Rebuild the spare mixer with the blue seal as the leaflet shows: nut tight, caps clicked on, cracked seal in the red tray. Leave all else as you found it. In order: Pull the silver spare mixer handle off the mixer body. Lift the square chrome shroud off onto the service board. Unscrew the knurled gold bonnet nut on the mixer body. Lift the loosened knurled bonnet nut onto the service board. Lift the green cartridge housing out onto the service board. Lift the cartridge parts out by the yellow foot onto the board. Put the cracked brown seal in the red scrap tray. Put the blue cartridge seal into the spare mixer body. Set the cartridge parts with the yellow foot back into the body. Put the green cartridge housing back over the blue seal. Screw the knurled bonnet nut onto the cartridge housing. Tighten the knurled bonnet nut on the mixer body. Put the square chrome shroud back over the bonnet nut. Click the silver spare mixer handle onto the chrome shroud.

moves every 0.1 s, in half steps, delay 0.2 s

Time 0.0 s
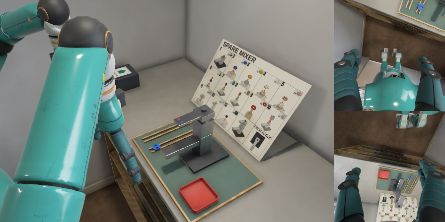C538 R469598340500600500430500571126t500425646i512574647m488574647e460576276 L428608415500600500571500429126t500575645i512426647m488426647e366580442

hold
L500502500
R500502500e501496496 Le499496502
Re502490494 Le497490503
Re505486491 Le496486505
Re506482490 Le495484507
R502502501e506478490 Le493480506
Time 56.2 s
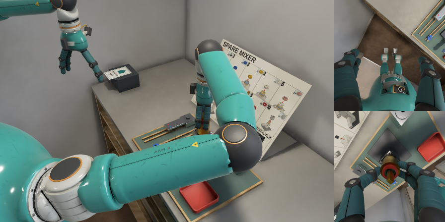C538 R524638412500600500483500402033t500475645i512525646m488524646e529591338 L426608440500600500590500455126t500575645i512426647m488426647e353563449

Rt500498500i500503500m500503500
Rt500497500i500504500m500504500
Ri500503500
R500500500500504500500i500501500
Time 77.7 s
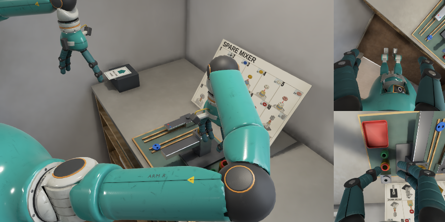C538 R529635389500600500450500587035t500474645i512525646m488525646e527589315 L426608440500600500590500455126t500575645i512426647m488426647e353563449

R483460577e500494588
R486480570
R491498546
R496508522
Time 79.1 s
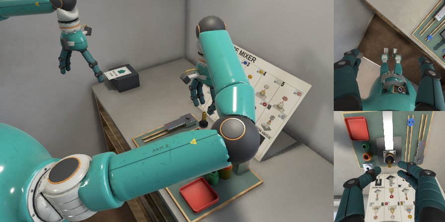C538 R524623411500600500450500587036t500473645i512526646m488526646e528588341 L426608440500600500590500455126t500575645i512426647m488426647e353563449

R502576501
R502570501
R500552500
R498534499
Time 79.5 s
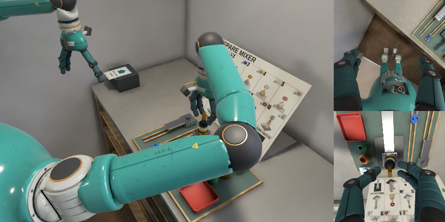C538 R524635411500600500451500587036t500473645i512526646m488526646e529592338 L426608440500600500590500455126t500575645i512426647m488426647e353563449

R500522500
hold
hold
R500500500t500504500i500497500m500497500
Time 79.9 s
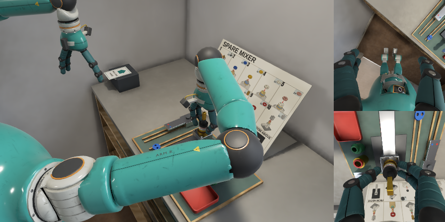C538 R524643411500600500451500587036t500473645i512526646m488526646e530594337 L426608440500600500590500455126t500575645i512426647m488426647e353563449

Ri500496500m500496500
Rt500504500
Rt500504500i500496500m500496500
Rt500504500i500496500m500496500
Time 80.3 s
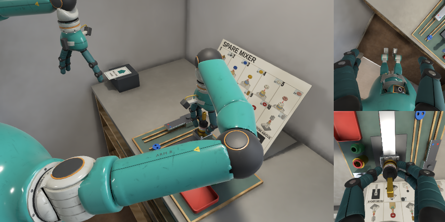C538 R524644411500600500451500587031t500476645i512524646m488523646e530594337 L426608440500600500590500455126t500575645i512426647m488426647e353563449

Rt500504500i500496500m500496500
Rt500504500i500496500m500496500
Rt500499500i500496500m500501500
Rt500503499i500498500m500498500
Rt500508497i500496498m500495498
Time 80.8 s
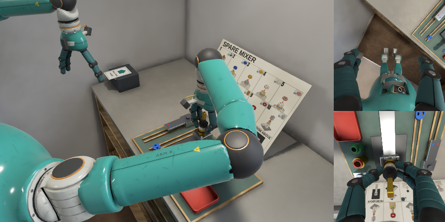C538 R524644411500600500451500587023t500479646i512519647m488520647e530594337 L426608440500600500590500455126t500575645i512426647m488426647e353563449

Rt500510497i500495498m500493498
Rt500507497i500496498m500495498
Rt500507498i500495499m500494499
hold
Rm500494498
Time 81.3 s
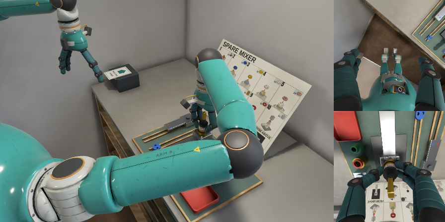C538 R524644411500600500451500587021t500481645i512519646m488519646e530594337 L426608440500600500590500455126t500575645i512426647m488426647e353563449

R500498500i500494498
R500488500t500508498m500493498
R500476500t500508497
R500466500
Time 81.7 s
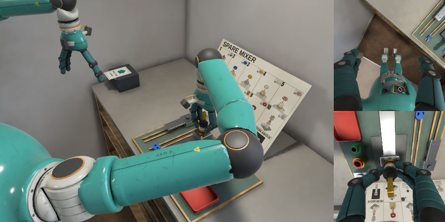C538 R524643411500600500451500587021t500481645i512519646m488519646e530594337 L426608440500600500590500455126t500575645i512426647m488426647e353563449

R497462501t500509497
R489468506i500494498
R475482516e495490518
R454504530e494492532
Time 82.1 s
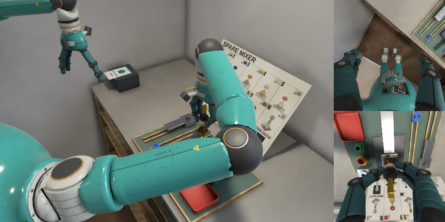C538 R524636412500600500451500587021t500481645i512519646m488519646e529593338 L426608440500600500590500455126t500575645i512426647m488426647e353563449

R439528541e495508545
R433544545500498500500t500509497i500493498m500492497e495518552
R431554544e492518553
R432558542t500510497
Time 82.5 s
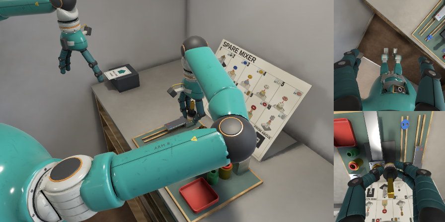C538 R513639419500600500451500587021t500481645i512519646m488519647e528592345 L426608440500600500590500455126t500575645i512426647m488426647e353563449

R434560543
R435564541
R437564540
R446560535
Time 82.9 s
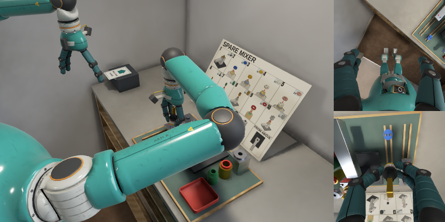C538 R498652428500600500450500587021t500481645i512519646m488519646e526597357 L426608440500600500590500455126t500575645i512426647m488426647e353563449

R458556527
R474540518
R488524508500498500500
R494512504
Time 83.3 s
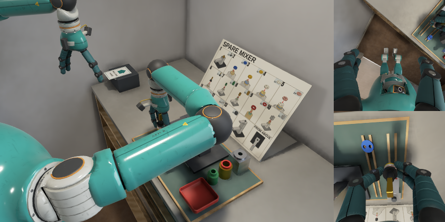C538 R488665435500600500450500587021t500481645i512519646m488519646e523604368 L426608440500600500590500455126t500575645i512426647m488426647e353563449

R497506501e500498500
Re501496498
hold
hold
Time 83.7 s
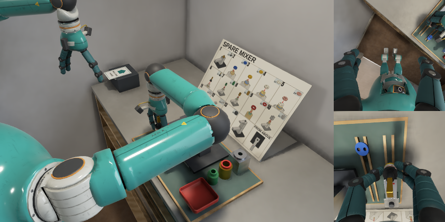C538 R486667436500600500449500586021t500481645i512519646m488519646e522605370 L426608440500600500590500455126t500575645i512426647m488426647e353563449

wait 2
R502512501
R502522501
R500520500
R500512500t500508497i500495498m500494498
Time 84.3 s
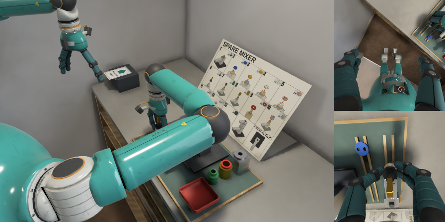C538 R487668436500600500449500586021t500481645i512519646m488519646e522606370 L426608440500600500590500455126t500575645i512426647m488426647e353563449

Rt500503499i500498499m500498499
Rt500499500i500501500m500501500
Rt500498500i500502500m500502500
Rt500497500i500503500m500503500
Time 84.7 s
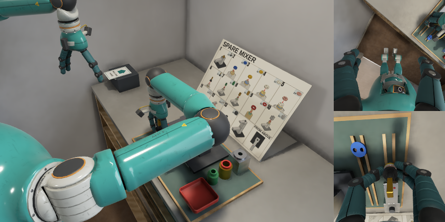C538 R487671436500600500449500586021t500481645i512519646m488519646e522607370 L426608440500600500590500455126t500575645i512426647m488426647e353563449

Rt500496500i500504500m500504500
Rt500494500i500505500m500505500
hold
Rm500502500
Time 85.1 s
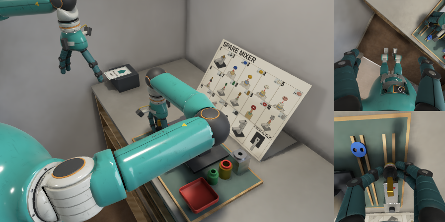C538 R487671436500600500449500586028t500477646i512522646m488522646e522607370 L426608440500600500590500455126t500575645i512426647m488426647e353563449

Rt500499500
hold
hold
R500488500
R500472500
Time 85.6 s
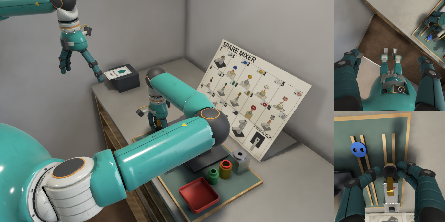C538 R487671436500600500449500586036t500473646i512526646m488526646e522607370 L426608440500600500590500455126t500575645i512426647m488426647e353563449

R498446499
R499428497e496460499
R500426500
R503436499i500501500m500501500
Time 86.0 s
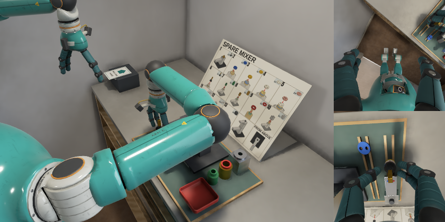C538 R487663436500600500449500586036t500473646i512526646m488526646e522605370 L426608440500600500590500455126t500575645i512426647m488426647e353563449

R516450491
R531456480
R552458464500502500500
R567458455
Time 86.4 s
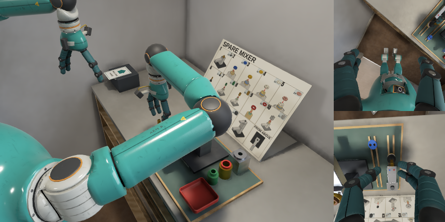C538 R489649434500600500449500586037t500473646i512526646m488526646e521598368 L426608440500600500590500455126t500575645i512426647m488426647e353563449

R576462452
R577468450
R578472449
R577476450498502499500e511488438
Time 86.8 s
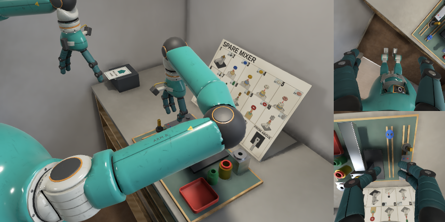C538 R504641425500600500450500587037t500473646i512527646m488527646e526594356 L426608440500600500590500455126t500575645i512426647m488426647e353563449

R571482455e506484445
R560492461e505492455
R540502475500500500500
R520508486
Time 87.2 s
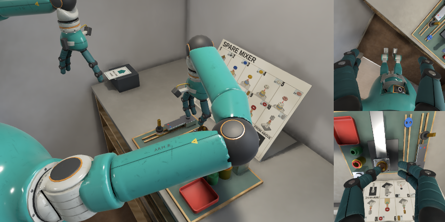C538 R520636414500600500451500587037t500473646i512527646m488527646e528592342 L426608440500600500590500455126t500575645i512426647m488426647e352563449

R508506495
R504504500
R502502501
hold
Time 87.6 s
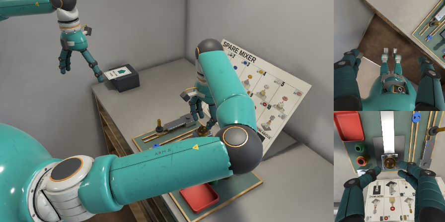C538 R524637411500600500451500587037t500473646i512527646m488527646e529592338 L426608440500600500590500455126t500575645i512426647m488426647e353563449

hold
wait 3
R498510499
R498522499
R500530500
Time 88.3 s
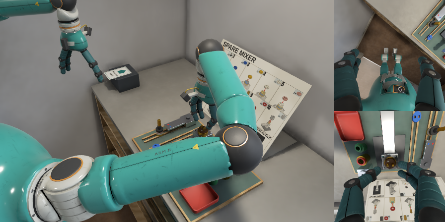C538 R524638411500600500451500587037t500473646i512527646m488527646e529592338 L426608440500600500590500455126t500575645i512426647m488426647e353563449

R500530500
R500524500
R500518500
R500510500
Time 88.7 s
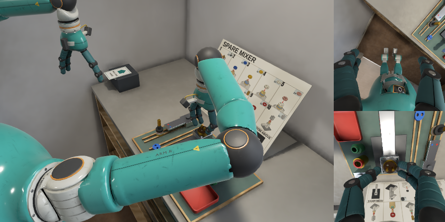C538 R524644411500600500451500587037t500473646i512527646m488527646e529594337 L426608440500600500590500455126t500575645i512426647m488426647e353563449

hold
hold
Rt500505500i500496500m500496500
Rm500495500
Rt500505500i500496500
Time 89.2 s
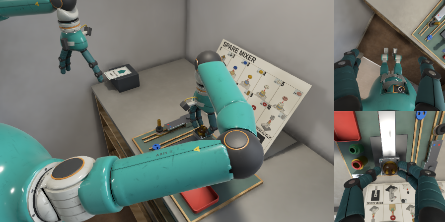C538 R524646411500600500451500587037t500473646i512527646m488527646e530594337 L426608440500600500590500455126t500575645i512426647m488426647e353563449

Rt500505500i500496500m500495500
Rt500505500i500496500m500495500
Rt500501500i500501500m500499500
Rt500505498i500497499m500497499
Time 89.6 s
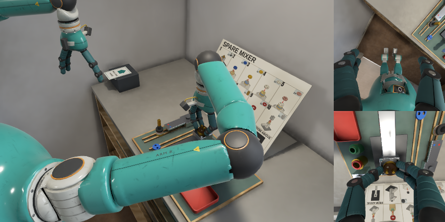C538 R524645411500600500451500587026t500479646i512522647m488521647e530594337 L426608440500600500590500455126t500575645i512426647m488426647e353563449

Rt500506498i500496499
Rt500506498i500495499m500495499
hold
Rm500495499
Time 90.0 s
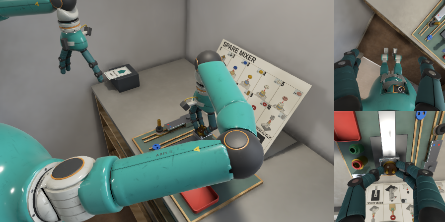C538 R524645411500600500451500587024t500480645i512522646m488521647e530594337 L426608440500600500590500455126t500575645i512426647m488426647e353563449

Rt500506498
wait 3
R500496500
R500488500
R500478500t500507498i500495499m500493498
R500472500
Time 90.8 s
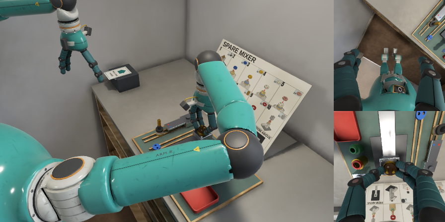C538 R524645411500600500451500587022t500481645i512520646m488520647e530594337 L426608440500600500590500455126t500575645i512426647m488426647e353563449

R500466500t500508497i500495498m500492497
R499464497t500509497i500494498m500491497
R498468489
R497476473t500511496i500494498m500490497
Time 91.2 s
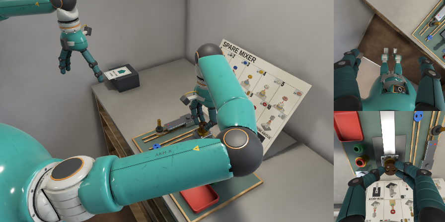C538 R524639411500600500451500587021t500482645i512519646m488520647e529593337 L426608440500600500590500455126t500575645i512426647m488426647e353563449

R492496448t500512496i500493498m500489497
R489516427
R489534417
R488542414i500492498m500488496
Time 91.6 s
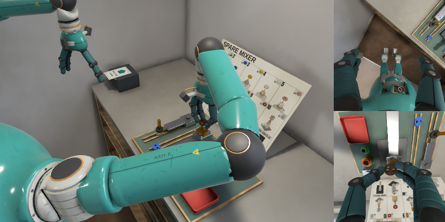C538 R523635405500600500451500587020t500482645i512519646m488520646e529591332 L426608440500600500590500455126t500575645i512426647m488426647e353563449

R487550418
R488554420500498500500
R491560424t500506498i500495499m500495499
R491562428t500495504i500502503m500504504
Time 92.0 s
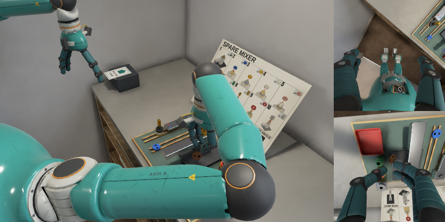C538 R520644387500600500451500587006t500490643i512514645m488512644e526590312 L426608440500600500590500455126t500575645i512426647m488426647e353563449

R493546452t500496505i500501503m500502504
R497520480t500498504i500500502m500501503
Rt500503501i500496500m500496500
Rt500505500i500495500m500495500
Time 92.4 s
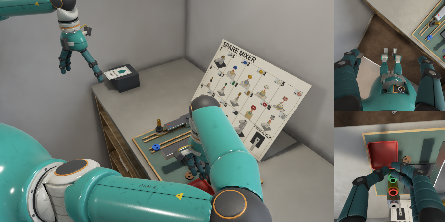C538 R518656372500600501450500587005t500490644i512513646m488512646e520586298 L426608440500600500590500455126t500575645i512426647m488426647e353563449

R499502504500490500500i500495500m500495500
R494504510500466500500i500495500m500495500
R489506517500442500500t500503499i500498499m500498499
R488508521500422500500t500508497i500495498m500495498
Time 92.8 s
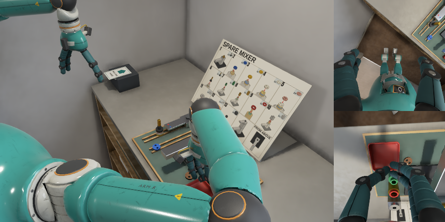C538 R518656372500600501447500585000t500494646i512508647m488507647e520586298 L426608440500600500590500455126t500575645i512426647m488426647e353563449

R487510523500410500500t500512494i500492496m500492496
R490508522500406500500m500491496
R490508522498406499500t500502499i500498500m500497499
R487508523498406499500t500501500i500499500m500499500
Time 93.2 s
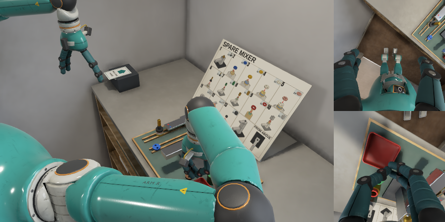C538 R515658376500600501411500545000t500497645i512505646m488505646e522588302 L426608440500600500590500455126t500575645i512426647m488426647e353563449

R487510523500422500500t500501500i500499500
R488508521500454500500t500501499
R490506515500484500500t500501499i500499499
R495502509500496500500
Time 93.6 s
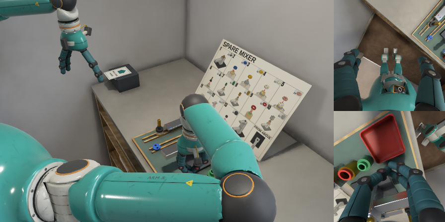C538 R513660381500600500402500480000t500496645i512505646m488505647e525590308 L426608440500600500590500455126t500575645i512426647m488426647e353563449

R499502504t500502499m500498499
hold
hold
hold
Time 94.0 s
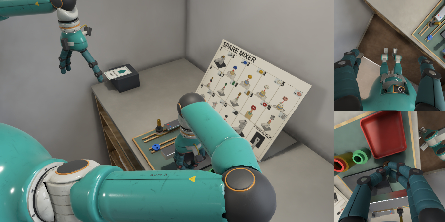C538 R511661384500600500404500472000t500496645i512505646m488505646e526591311 L426608440500600500590500455126t500575645i512426647m488426647e353563449

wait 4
Rt500499501i500502501m500502501
Rt500483506i500517506m500516505
Rt500457508i500538507m500537507
Rt500439502i500560501m500558502
Rt500452497i500547497
Rt500471494i500529495m500529495
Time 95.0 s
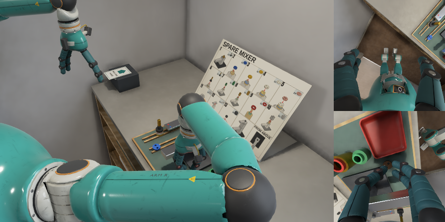C538 R511661383500600500404500473024t500479651i512521651m488519651e526591311 L426608440500600500590500455126t500575645i512426647m488426647e353563449

Rt500484494i500516495m500518494
hold
hold
Rt500507499i500493499m500494499
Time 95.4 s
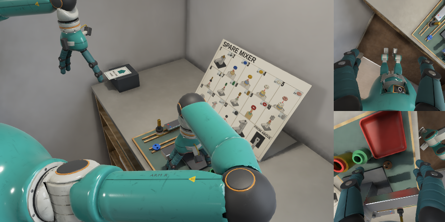C538 R511661383500600500404500473120t500430648i512568649m488567649e526591311 L426608440500600500590500455126t500575645i512426647m488426647e353563449

Rt500512500i500489500m500489500
Rt500513500i500489500m500489500
Rt500509499i500490499m500490499
Rt500506499i500490499m500490499
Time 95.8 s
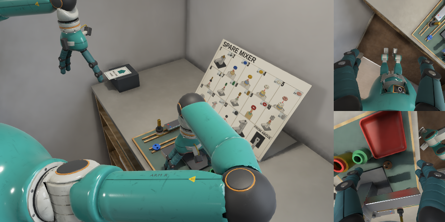C538 R511661383500600500404500473116t500433646i512566647m488566647e526591311 L426608440500600500590500455126t500575645i512426647m488426647e353563449

Rt500505500i500489500m500489500
Rt500505500i500488500m500488500
Rt500507500i500488496m500488496
Rt500508500i500488492m500488492
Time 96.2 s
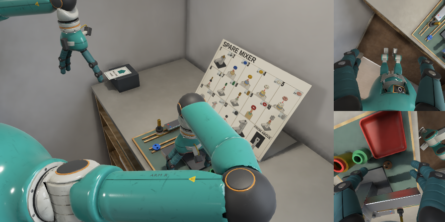C538 R511661383500600500404500473093t500443645i512553646m488553647e526591311 L426608440500600500590500455126t500575645i512426647m488426647e353563449

Rt500509500i500487485m500487485
Rt500508497i500488488m500489488
Rt500509493i500496493m500497493
Rt500509490i500497497m500497497
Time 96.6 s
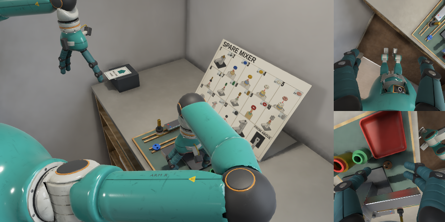C538 R511661383500600500404500473068t500451645i512537639m488536639e526591311 L426608440500600500590500455126t500575645i512426647m488426647e353563449

Rt500513487
Rt500509495i500500499m500499499
Rt500502501i500496499m500496499
Rt500497501i500499500m500499500
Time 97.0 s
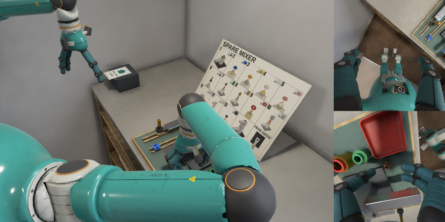C538 R511661383500600500404500473049t500464635i512530631m488530631e526591311 L426608440500600500590500455126t500575645i512426647m488426647e353563449

Rt500500496
Rt500502494
Rt500500499i500499500m500499500
Rt500502500i500497499m500497499
